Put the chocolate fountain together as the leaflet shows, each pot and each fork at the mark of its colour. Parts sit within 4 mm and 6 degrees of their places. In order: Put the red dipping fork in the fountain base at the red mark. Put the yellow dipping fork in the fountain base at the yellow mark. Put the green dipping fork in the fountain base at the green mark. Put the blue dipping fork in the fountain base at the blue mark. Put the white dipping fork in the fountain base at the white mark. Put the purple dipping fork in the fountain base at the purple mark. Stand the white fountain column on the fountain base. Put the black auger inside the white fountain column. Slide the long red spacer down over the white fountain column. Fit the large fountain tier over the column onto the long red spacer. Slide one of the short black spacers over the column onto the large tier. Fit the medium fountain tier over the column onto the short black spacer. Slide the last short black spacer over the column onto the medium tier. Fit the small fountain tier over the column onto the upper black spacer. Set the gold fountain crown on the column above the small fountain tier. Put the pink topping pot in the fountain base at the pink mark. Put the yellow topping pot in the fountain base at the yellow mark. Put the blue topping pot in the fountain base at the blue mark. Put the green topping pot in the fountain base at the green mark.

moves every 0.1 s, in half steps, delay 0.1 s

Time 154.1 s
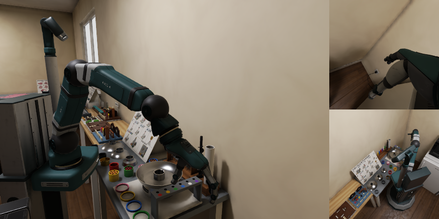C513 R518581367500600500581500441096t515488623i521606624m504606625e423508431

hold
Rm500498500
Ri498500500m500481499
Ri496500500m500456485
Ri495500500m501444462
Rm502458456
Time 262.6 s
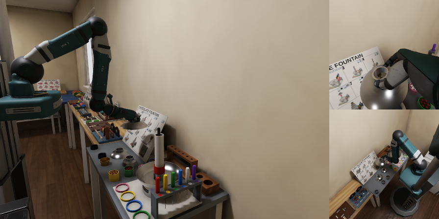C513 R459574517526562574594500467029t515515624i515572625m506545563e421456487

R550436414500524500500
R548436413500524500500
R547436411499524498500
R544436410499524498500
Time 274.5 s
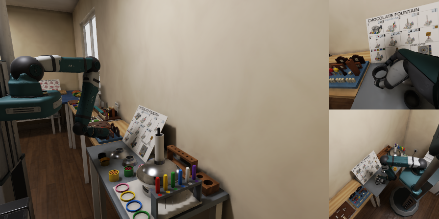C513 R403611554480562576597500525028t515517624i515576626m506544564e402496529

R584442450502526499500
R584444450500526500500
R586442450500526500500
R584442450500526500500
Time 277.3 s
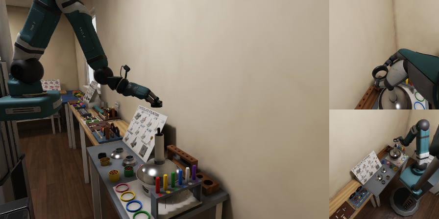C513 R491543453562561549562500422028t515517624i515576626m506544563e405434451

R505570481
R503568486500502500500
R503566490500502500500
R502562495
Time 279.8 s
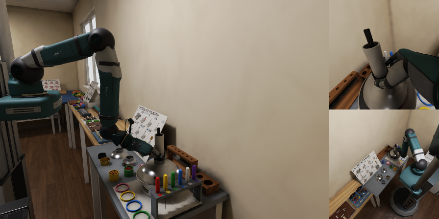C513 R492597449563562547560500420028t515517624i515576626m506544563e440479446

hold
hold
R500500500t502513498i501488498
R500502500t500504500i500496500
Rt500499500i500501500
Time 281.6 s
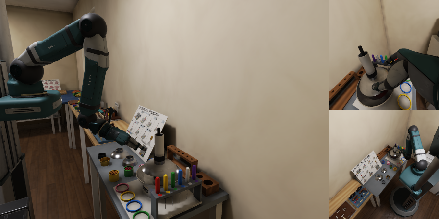C513 R469586451563562547559500420045t515506624i515588626m506543574e437471447

R456532603502472499500
R456532603502472499500
R457534605500470500500
R457534605500468500500
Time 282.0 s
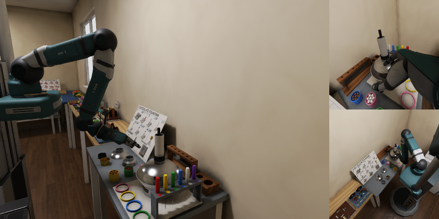C513 R460593472553562558574500433044t515506624i515587626m506543574e441481463

R458534602500468500500
R458532602502468499500
R456532603502468499500
R456532603501468502500
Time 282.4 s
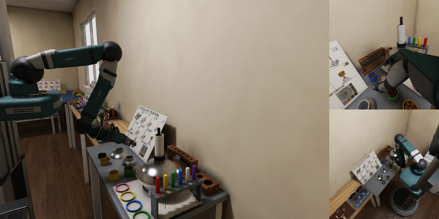C513 R452599490541562567586499448044t515506624i515587626m506543574e440488477

R456532603501468502500
R456532603500468500500
R456532603500468500500
R456534603500468500500
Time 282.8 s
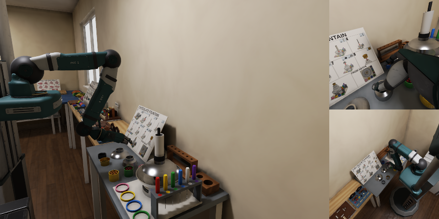C513 R441607514522562576596500472044t515506624i515587626m506543574e432497500

R456532603500470500500
R457534598500470500500
R463544587500476500500
R471556569501482502500
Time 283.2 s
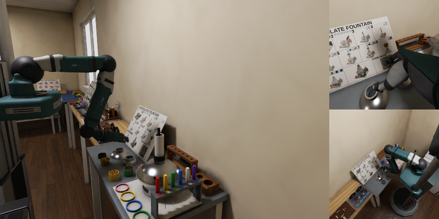C513 R433613532508562578600500491044t515506624i515587626m506543574e424500512

R482554541501488502500
R490542519
R497524503
hold
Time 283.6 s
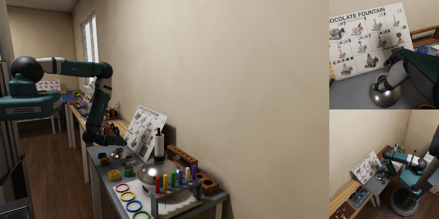C513 R428624542500561579600500500044t515506624i515587626m506543574e418510518

hold
hold
hold
R500520500t500504500i500497500
R500538500
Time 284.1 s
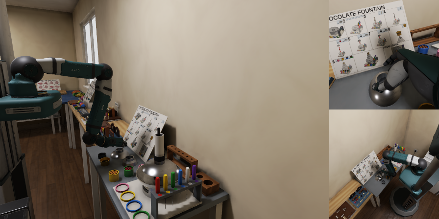C513 R428625542500561579600500500044t515506624i515587626m506543574e418512517

R500542500t500504500i500496500
R502530499t500504500i500497500
R501516497t500504500i500496500
Rt500504500i500496500
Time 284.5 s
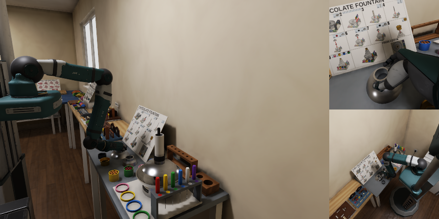C513 R428632542500561579600500500037t515511624i515583626m506543574e417518517

Rt500503500i500496500
Rt500503500i500495500
R500500500t500504500i500495500
Rt500504500i500494500
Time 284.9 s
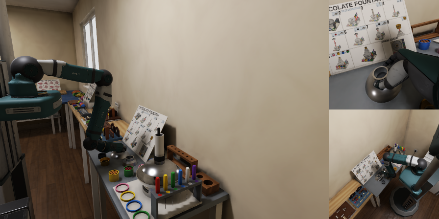C513 R428632542500561579600500500031t515514624i515577626m506543574e417518517

Rt500502500i500496500
Rt501509499i501490498m500500498
Rt501517497i502483496m500500497
Rt501519497i502482496m500500497
Rt501520497i502481496m500500497
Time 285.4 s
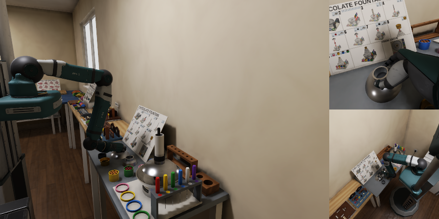C513 R428633542500561579600500500029t515515624i515575625m506543572e417518517

Rm500500497
R500496500m500500497
R502480499m500500497
R502458499
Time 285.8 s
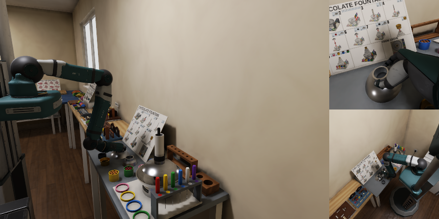C513 R428631542500562579600500500028t515516625i515575625m506543568e418517517

R503430497t502520496m500500497
R505408496500502500500
R509396490m500500497
R512392487500504500500
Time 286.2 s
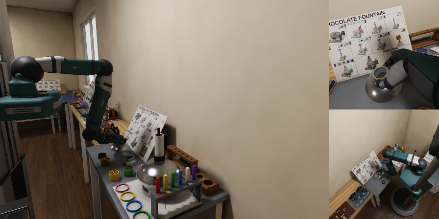C513 R430614541501562579600500499028t515516624i515575625m506543565e419499516

R518392480502506499500
R524396474502510499500m500501499
R533402464502512499500
R541410456500516500500
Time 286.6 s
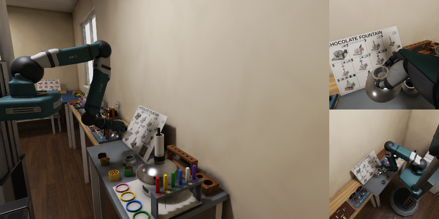C513 R435592535507562578600500492028t515516624i515575625m506544563e419477509

R550422446500520500500
R557434437500522500500
R563444430500524500500
R567448429500526500500
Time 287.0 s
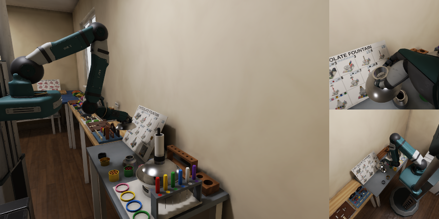C513 R446578523518562576597500477029t515516624i515575625m506544563e420460495

R568450426502526499500
R568450426499526498500
R567450425499524498500
R567450423500524500500
